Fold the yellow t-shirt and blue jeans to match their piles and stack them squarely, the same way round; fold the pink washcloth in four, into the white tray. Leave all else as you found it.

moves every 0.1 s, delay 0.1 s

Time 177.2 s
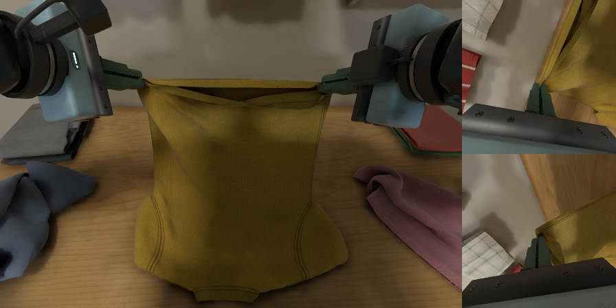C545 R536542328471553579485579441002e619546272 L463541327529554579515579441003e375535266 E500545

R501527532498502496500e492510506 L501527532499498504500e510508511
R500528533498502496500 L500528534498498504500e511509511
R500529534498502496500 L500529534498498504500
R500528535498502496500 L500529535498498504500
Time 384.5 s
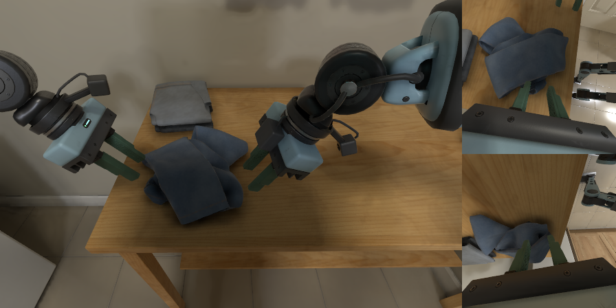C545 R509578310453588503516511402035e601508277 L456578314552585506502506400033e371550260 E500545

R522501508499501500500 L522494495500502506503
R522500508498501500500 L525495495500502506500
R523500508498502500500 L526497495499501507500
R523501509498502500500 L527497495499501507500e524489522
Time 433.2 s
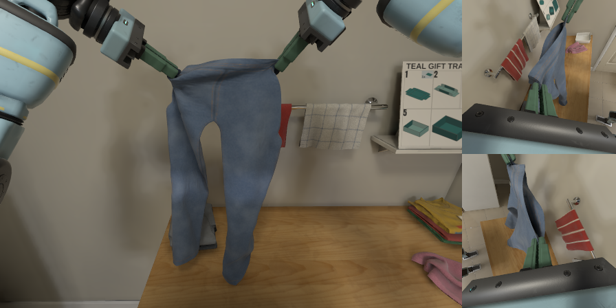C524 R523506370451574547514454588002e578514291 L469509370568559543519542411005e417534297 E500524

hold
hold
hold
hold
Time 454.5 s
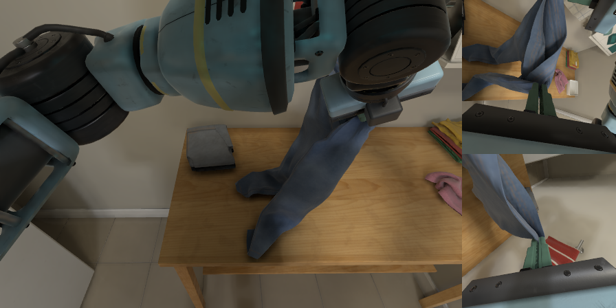C545 R556543374435566539429430500002e614541288 L556553322547573550587453487005e454529301 E500545

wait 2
R500500500 L500500500
R500508501e501507502 L500506501499500500500e499504503
R500519503499500500500e502521507 L500516502498500500500e500514509
R500529504498500500500e503534511 L500525502e501526514
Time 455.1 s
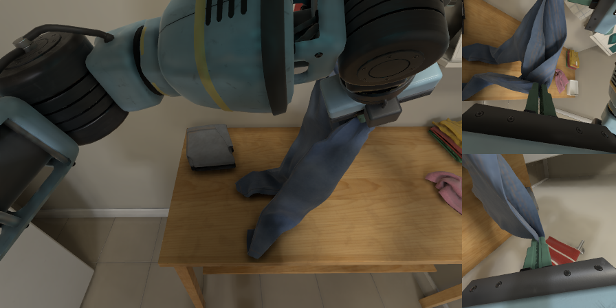C545 R556545373435566538429430501002e615542287 L556554322547573549587453487005e454529301 E500545

R500529502e505538510 L500527501499500499500e502530515
R501521500e505534507 L501522499e502527512
R500516498e504529507 L500518498e503523510
R499514498e503527507 L500516498e504522509
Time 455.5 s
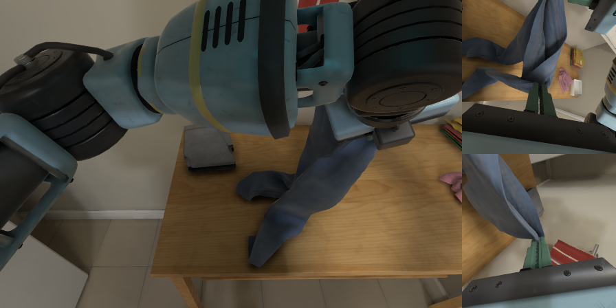C545 R556547364435567537429430502002e616547281 L556555313548574548587452488005e455531297 E500545

R500516498e502529507 L500517498501500500500e504524508
R501516499501500500500e501529506 L500517498e504523507
R500511499e500525506 L500513498501500500500e503519505
R499504498501500500500e499520507 L500507498501501500500e504514503
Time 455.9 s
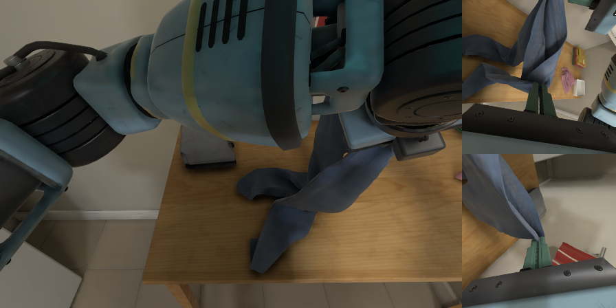C545 R556543357435566538429430501002e617548278 L556551305547573549587452488005e456529294 E500545

R499499498501500500500e499512503 L500501499
R500497499 L500498499
L500498499500500500500
hold
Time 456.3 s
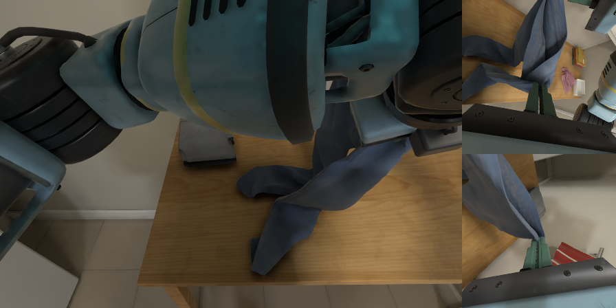C545 R556537354435566539429430500002e617548278 L556547303548572550587452487005e457528293 E500545

hold
hold
hold
B500497500
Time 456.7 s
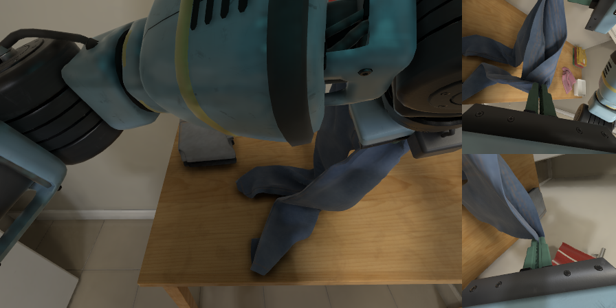C545 R556538354435566538429430500002e617548278 L556547303547573550587452487005e457528293 E500545

B499492500
B499485500
B499479500
B499474500
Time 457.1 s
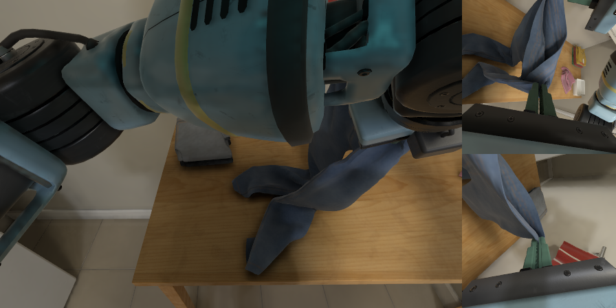C545 R556538354435566538429430500002e616548278 L556547303548573550587452487005e456528293 E500545

B498470500
B498468500
B498466500
B498466500
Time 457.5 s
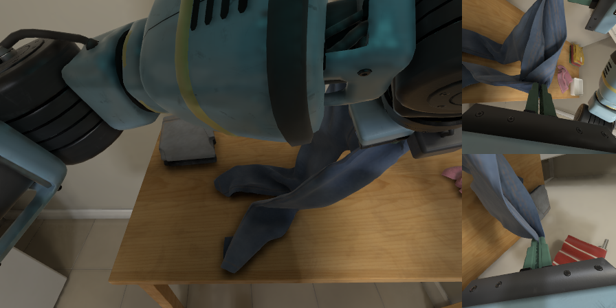C545 R556538354435566538429430500002e615548278 L556548303547573550587452487005e455528293 E500545

B498466501
L500500500 B498468501
B498471500
B498476500
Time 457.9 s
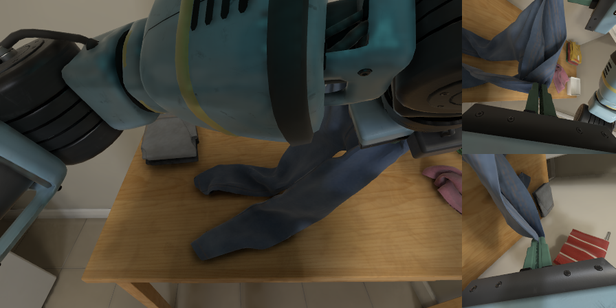C545 R556538354435566538429430500002e615548278 L556548303547573550587452487005e455528293 E500545

B499481500
B499486500
B500493500
hold
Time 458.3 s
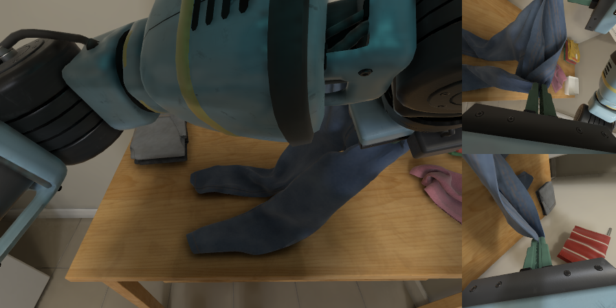C545 R556538354435566538429430500002e616548278 L556548303547573550587453487005e456528293 E500545

hold
hold
hold
hold
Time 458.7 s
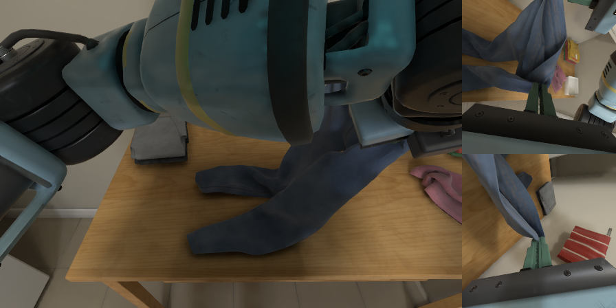C545 R556538354435566538429430500002e617548278 L556548303547573550587452487005e457528293 E500545

hold
hold
hold
hold
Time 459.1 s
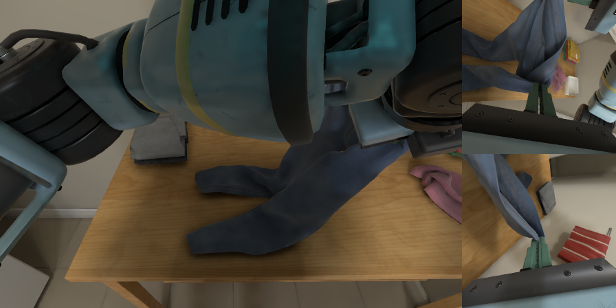C545 R556538354435566538429430500002e617548278 L556548303547573550587452487005e457528293 E500545

hold
hold
R500505501499500500500 L500505500
R501511501 L501510501499500500500
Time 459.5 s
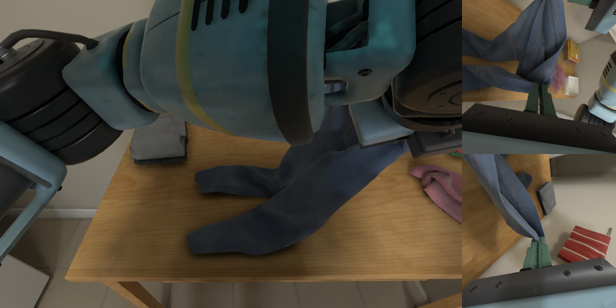C545 R556538354435566538429430500002e617548278 L556548303547573550587452487005e457528293 E500545

R502515502498501501500 L502515502498500501500
R503517502 L502517502498501501500
R502519502498501500500 L502519502498501501500
R502520503498501500500 L502521502498500501500
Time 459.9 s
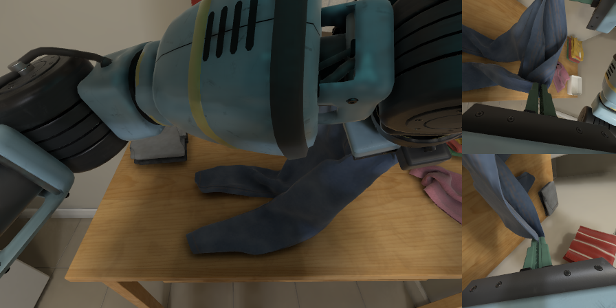C545 R557545355435566537429429503002e618551277 L557554304547574548587453487005e457532293 E500545

R502521503497501501500 L502522502497500501500
R503522503 L502522502
R503522503498500501500 L502522502498500500500e499510501
R502521503497501501500 L502521502497501501500
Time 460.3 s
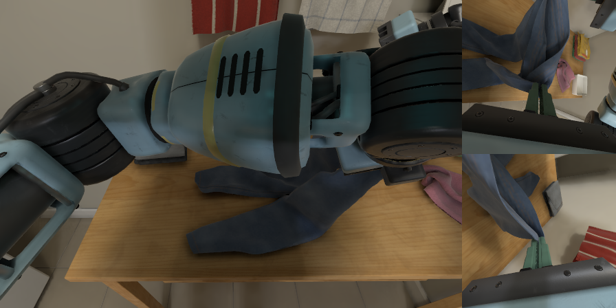C545 R558555356435567535430429506002e618556275 L557564305546576545588454489005e458537294 E500545

R502519502 L502519503497501501500
R502518502498501500500 L502518502
R502515502 L502516501498500500500
R501512502498500500500 L501513501
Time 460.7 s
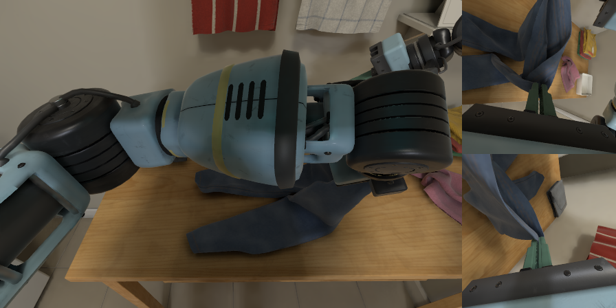C545 R559563357435568533430429509002e619559274 L558573306546578542588454489005e458542294 E500545

R501507501 L500507500499500501500
L500502500
hold
hold
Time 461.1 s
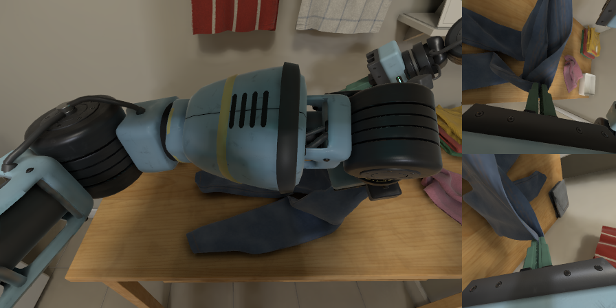C545 R559566357435569532430429510002e619560274 L559575306545579541589455490005e458544294 E500545

hold
hold
R499499500
hold
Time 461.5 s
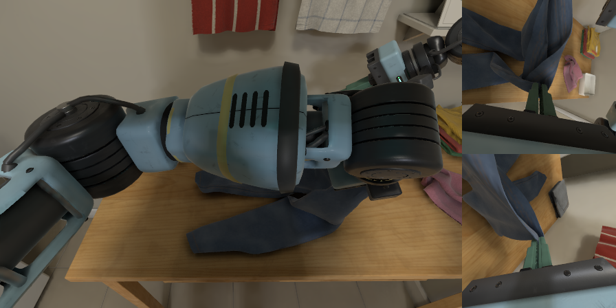C545 R559566357435569532430429510002e619560274 L559575306545579541589455490005e458544294 E500545

hold
hold
R499500501
L499500500
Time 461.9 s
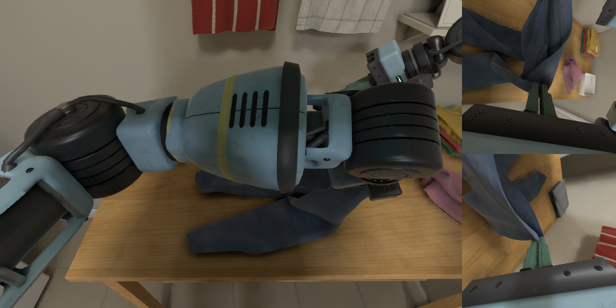C545 R559566357435569532430429510002e619560274 L559575306545579541589455490005e458544294 E500545

R499500500 L498500500 B500499500
R498500500 L498500500 B500498500
R498500500 L498500499 B500497500
R496500500 L497500499 B500496500
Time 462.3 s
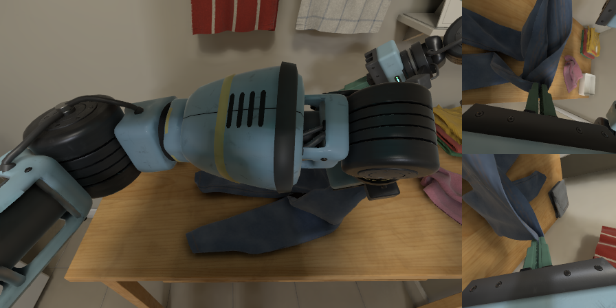C545 R558566358435569532430429510002e618560275 L558575306545579541589455490005e457544294 E500545

R495499500 L495499500 B500496500
R495499501 L494500500 B500495500
R494500501 L494500500 B500494500
R494500500 L494500500 B500493500
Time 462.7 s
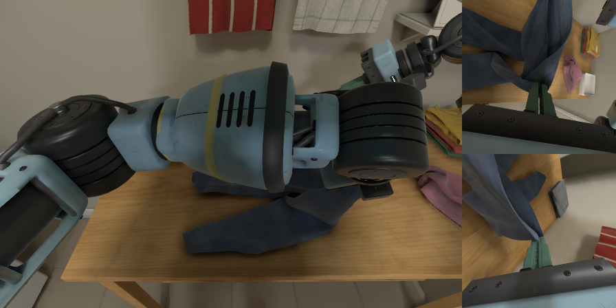C545 R556566358435569532430429510002e617560275 L556575306545579541589455490005e455544295 E500545

R493500500 L493500500 B500492500
R492500500 L492500500e491498502 B500492500
R491500500 L491500500e490497502 B500491500
R490500500 L490499499 B500490500
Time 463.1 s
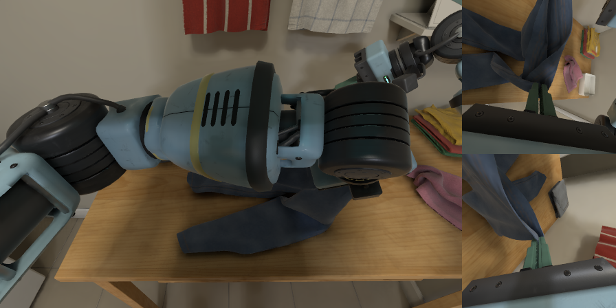C545 R553566358435569532430429510002e616561276 L552575306545579541589455490005e452544295 E500545

R490500500 L490500500 B500490501
R490500500 L490501500 B500489501
R488500500 L488500500 B500489500
R488500500 L488499499 B500488500
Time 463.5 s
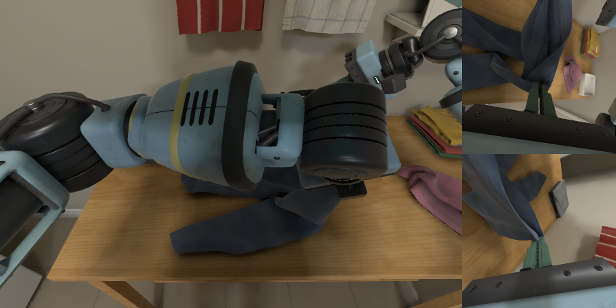C545 R548566357435569532430429510002e614561277 L548575307545579541589455490005e448544296 E500545

R487499500 L488500500 B500487500
R487499501 L487500500 B500487500
R487500501 L487500500 B499486500
R486500500 L486500500 B499486500
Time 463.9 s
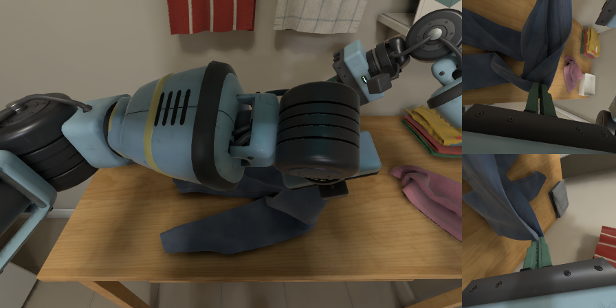C545 R542566358435569532430429510002e612561279 L542575306545579541589455490005e442545297 E500545

R486499499 L485500499 B500485500
R485499500 L485500499e484499501 B500485500
R484500501 L485501501500500500500e485498500 B500485501
R484500500 L484500500 B500484501
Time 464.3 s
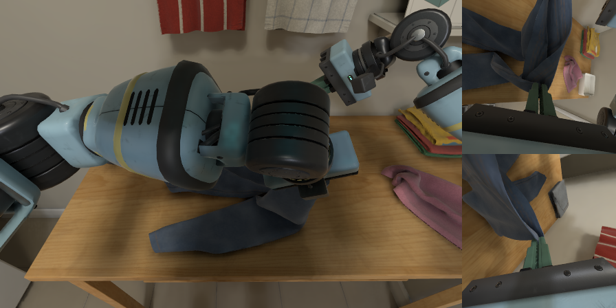C545 R536566357435569532430429510002e609561281 L536575306545579541589455490005e436545297 E500545

R484499500 L484499500 B500484500
R484501500 L484501500 B500483500
R484500501 L484500500 B500483500
R483500500 L483500500 B500483500
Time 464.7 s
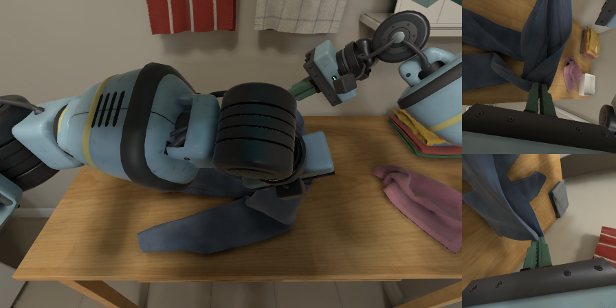C545 R529566358435568533430429510002e605561284 L528575306545579542589455490005e429545297 E500545

R484500500 L483500500 B500483500
R483499500 L483500500 B500483500
R483500500 L483500500e482499497 B500483500
R483500500 L483500500e482498497 B500483500
